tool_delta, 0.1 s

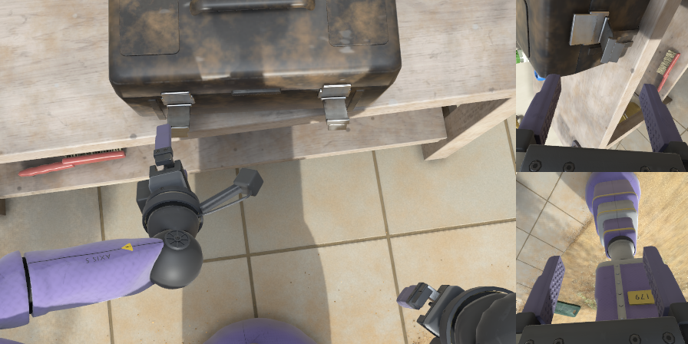R 171 566 -39, 0 100 0, 79 0 -61, 68. L -109 766 159, -11 63 77, 19 77 -61, 68. Camera 939, 0 98 18, 100 0 0

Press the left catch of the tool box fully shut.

R500500500500500500500 L501511527516507512500
